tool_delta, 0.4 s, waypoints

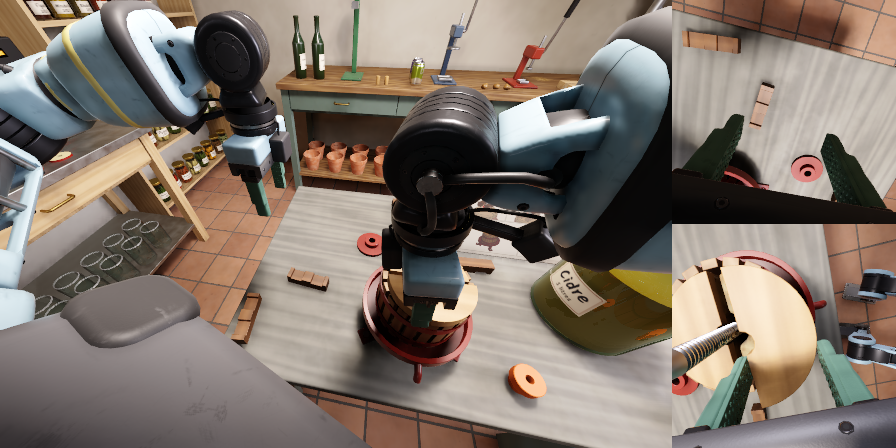R 111 283 148, 17 99 -3, -17 0 -99, 59. L -116 251 326, 0 100 1, 17 -1 99, 71. Base. Head 30 45. Camera 482, 0 71 71, 100 0 0

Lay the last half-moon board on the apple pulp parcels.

R501497501500500500490 L500500500 B500500500
